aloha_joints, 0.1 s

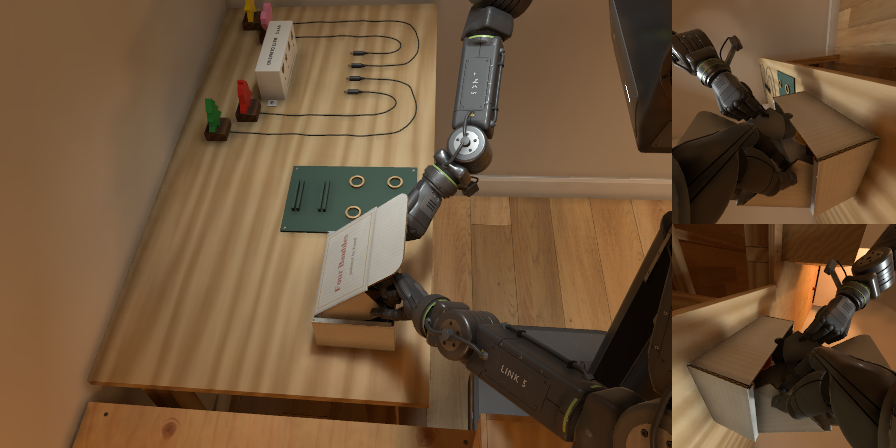R joints 39 33 -102 98 -42 -37 32, 422 -13 115, 82 -1 -58, 2 100 0, 0, tips 13 35 104, 14 46 105, 5 38 53, -9 36 47, -18 35 43. L joints 3 46 -52 101 -7 -5 -27, 425 140 115, 82 -1 -57, 1 100 0, 0, tips 13 -34 104, 14 -45 105, 5 -38 53, -9 -35 47, -18 -35 43. Torso joints 932. Base. Camera 344 646 983, 15 -61 -78, -99 -12 -10
[0.051, 0.804, -0.904, 1.760, -0.128, -0.090, -0.465, 0.00, 0.013, -0.034, 0.104, 0.014, -0.045, 0.105, 0.005, -0.038, 0.053, -0.009, -0.035, 0.047, -0.018, -0.035, 0.043, 0.686, 0.581, -1.778, 1.719, -0.739, -0.646, 0.551, 0.00, 0.013, 0.035, 0.104, 0.014, 0.046, 0.105, 0.005, 0.038, 0.053, -0.009, 0.036, 0.047, -0.018, 0.035, 0.043, 0.932, 0.000, 0.000, 0.000]

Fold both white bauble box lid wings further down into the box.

[0.055, 0.800, -0.907, 1.757, -0.128, -0.092, -0.466, 0.00, 0.014, -0.046, 0.100, 0.016, -0.034, 0.100, 0.005, -0.038, 0.053, -0.009, -0.035, 0.048, -0.018, -0.035, 0.042, 0.687, 0.585, -1.777, 1.722, -0.738, -0.644, 0.551, 0.00, 0.013, 0.047, 0.100, 0.015, 0.034, 0.101, 0.005, 0.038, 0.053, -0.009, 0.035, 0.047, -0.018, 0.034, 0.043, 0.932, 0.000, 0.000, 0.000]
